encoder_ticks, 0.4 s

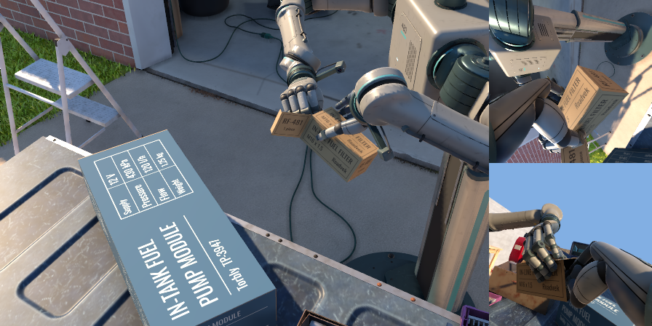R joints 85 29 89 117 -50 6 -27, 380 230 282, -12 84 -53, 35 54 76, 0, tips 22 45 80, 18 50 119, 6 37 87, -9 31 78, -19 32 71. L joints 105 106 100 128 109 104 19, 354 255 289, 62 -41 -67, 72 64 27, 59, tips 15 -10 122, 21 -84 123, 4 -84 123, -13 -83 119, -27 -80 106. Torso joints 781. Camera 571 1088 948, -3 -76 -65, -99 9 -5
3015,2383,3057,3374,1479,2114,1737,0,22,45,80,18,50,119,6,37,87,-9,31,78,-19,32,71,3248,3252,3181,3509,3283,3226,2259,59,15,-10,122,21,-84,123,4,-84,123,-13,-83,119,-27,-80,106,781

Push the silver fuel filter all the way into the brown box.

3008,2393,3067,3375,1480,2100,1742,0,21,45,80,17,49,119,6,36,87,-8,31,78,-19,32,71,3249,3251,3182,3510,3284,3225,2261,44,14,-27,119,21,-73,123,4,-78,122,-12,-81,119,-27,-80,106,781
